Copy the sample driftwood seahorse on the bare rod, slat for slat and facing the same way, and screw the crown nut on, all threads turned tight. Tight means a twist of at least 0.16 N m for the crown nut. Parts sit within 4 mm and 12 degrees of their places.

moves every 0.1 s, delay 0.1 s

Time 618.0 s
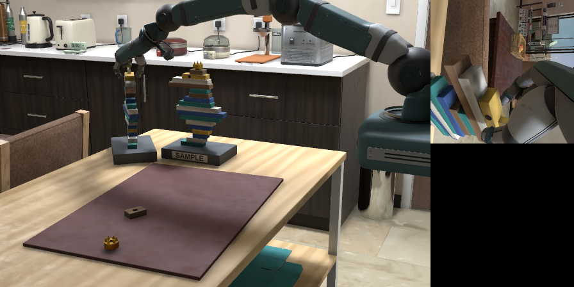C516 R434565676487578562402501479026t515518625i515575625m507543567e546512612

Rm499501504
hold
hold
R501498498m500500501
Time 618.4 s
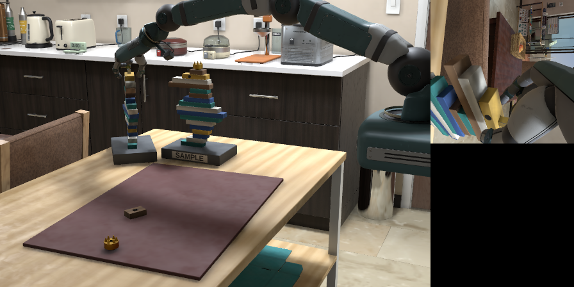C516 R434565676487578562402501479027t515517625i515576625m506544573e546512612

R502494489500499500500
R505490478499498501500
R508489466497499501500
R509489456494500502500
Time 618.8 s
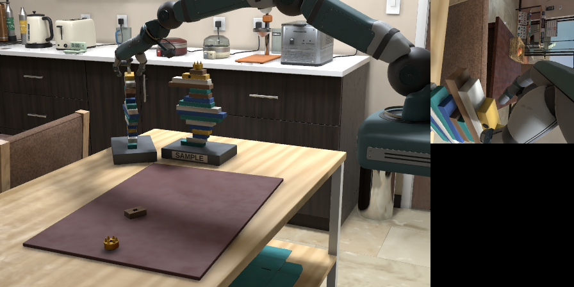C516 R436562670486578561403500478027t515517625i515576625m506543574e548507609

R509493447491501503500
R511497442489503504500
R511503441486505505500
R510508441484506505500
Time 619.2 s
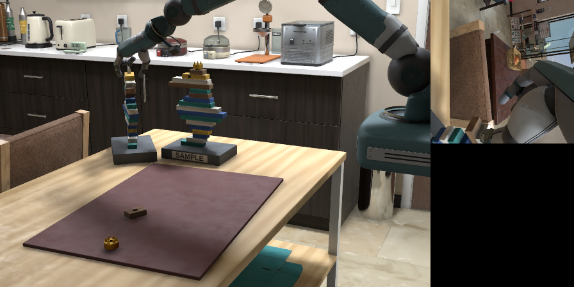C516 R441560643482586548402489483027t515517625i515576625m506543574e557489597

R509512441482507504500
R509515442481508504500
R509519443480509504500
R509522444480510504500
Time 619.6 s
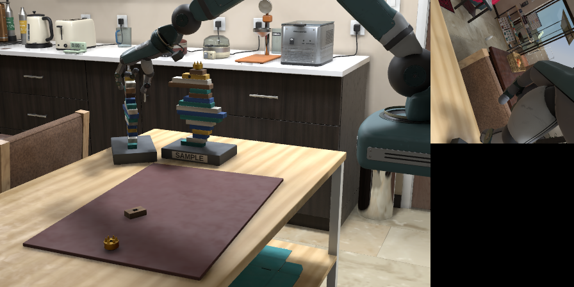C516 R445567617480595524402480499027t515517625i515576625m506543574e561484589

R508525445479510503500
R508528446479510503500
R508530447479510503500
R508532448479511502500
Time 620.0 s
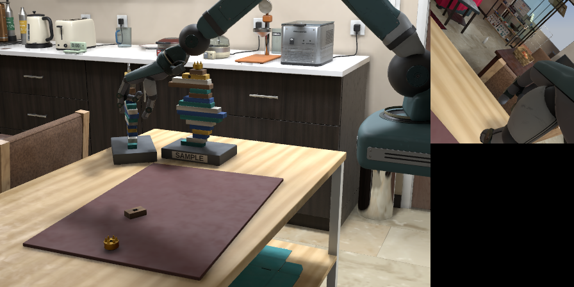C516 R449577596478597501404478518027t515517625i515576625m506543574e561483584

R507534450478511501500
R507537451479511500500
R507540453479510500500
R507542456480510500500
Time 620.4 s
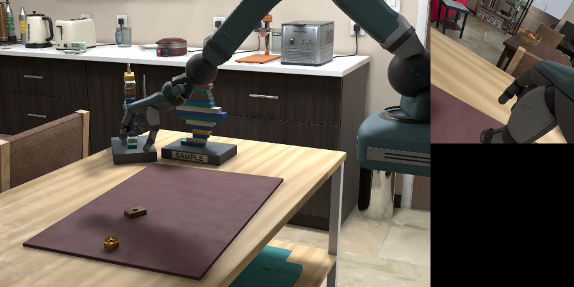C516 R452595571474592471410488542027t515517625i515576625m506543574e554488577

R506541462483509500500
R505539470486507499500
R503534480491505499500
R502526489495502500500
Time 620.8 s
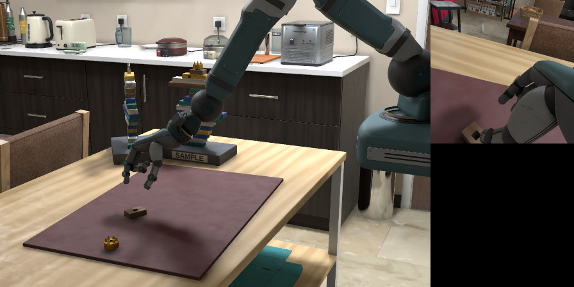C516 R454610559471585456415498552027t515517625i515576625m506543574e548495573

R502515496498501500500
R501505499
hold
hold
hold
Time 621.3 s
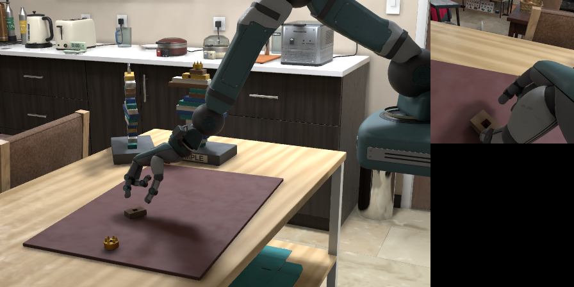C516 R455616557471584454416500553027t515517625i515576625m506543574e544500571

R500499500
hold
R500499500
R500499500
R500499500
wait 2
R496505493500499500500
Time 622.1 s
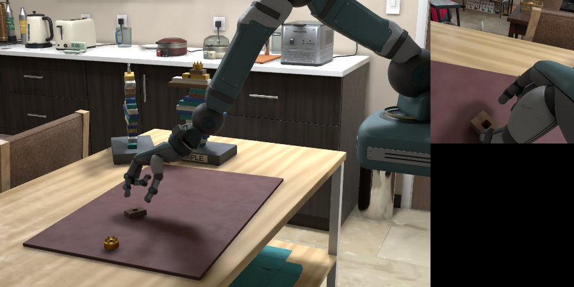C516 R455615556471584454415500553027t515517625i515576625m506543574e545500571

R492510487500498500500
R493513490
R498514497
R501513501
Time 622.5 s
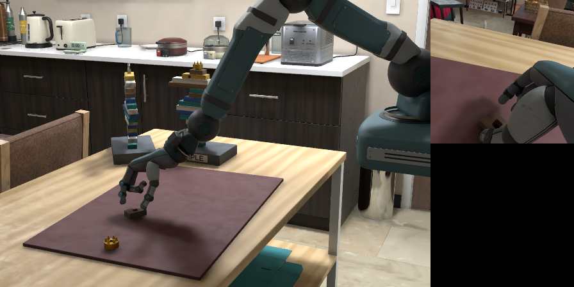C516 R452620553472584453414500552027t515517625i515576625m506543574e541505569

R500510501
R500506500
hold
hold
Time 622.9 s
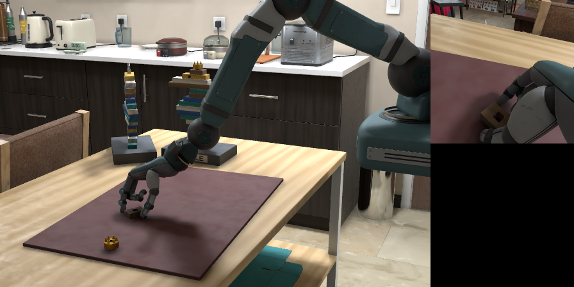C516 R452623553472584453414500552027t515517625i515576625m506543574e540507569

hold
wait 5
Rt500505500i500495500
hold
Rt500505500i500495500
